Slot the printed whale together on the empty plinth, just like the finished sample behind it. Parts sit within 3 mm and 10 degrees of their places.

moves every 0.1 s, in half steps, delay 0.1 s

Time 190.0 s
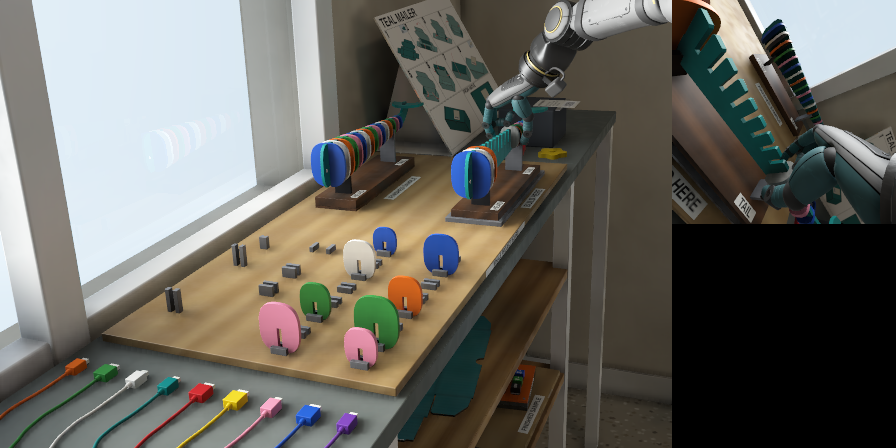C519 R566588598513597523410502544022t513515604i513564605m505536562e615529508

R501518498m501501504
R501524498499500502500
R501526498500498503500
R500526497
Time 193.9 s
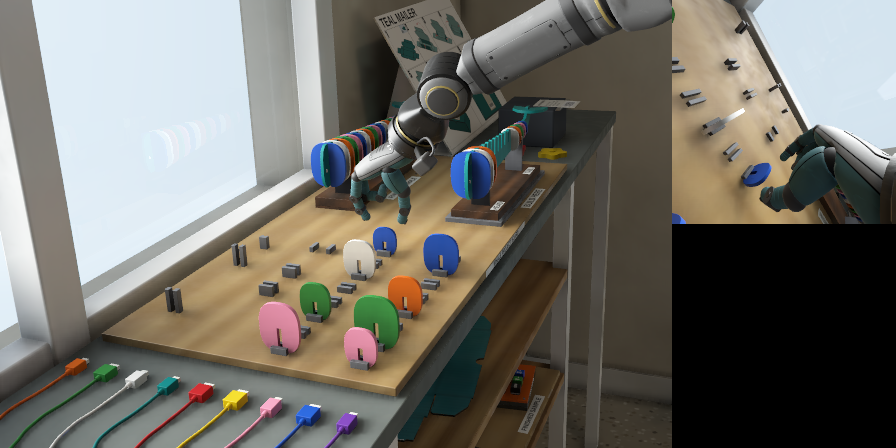C519 R510594528512597523410500544025t512513604i513566605m505537562e594518474

hold
hold
hold
R500500503
hold
hold
R502500501
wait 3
R500514500500502500500
R500528497
R500540497
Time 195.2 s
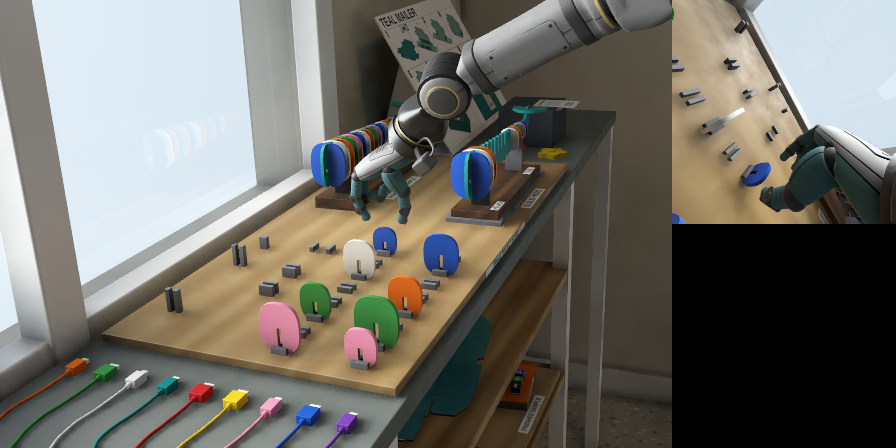C519 R511594528511597523410500544025t512513604i513566605m505537562e594519474

R501540498
R500528500
R502516501
hold
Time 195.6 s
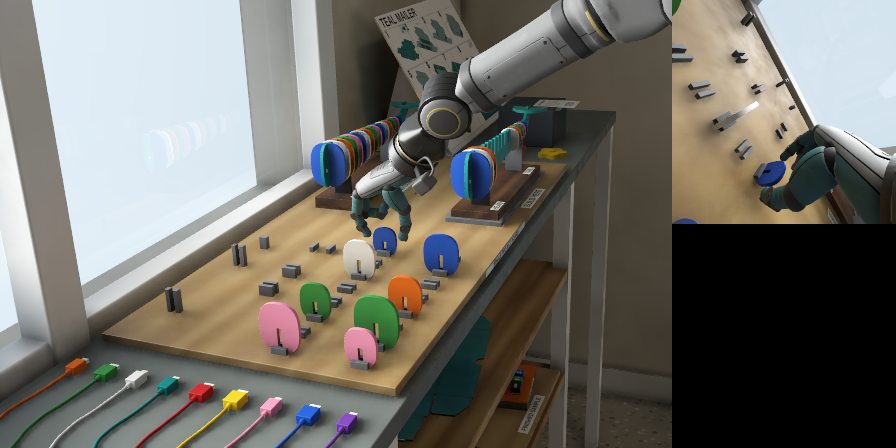C519 R511601528512597523410500544025t512513604i513566605m505537562e591520474

Rt500503500i500497500
Rt500505500i500495500
hold
Rt500504500i500495500
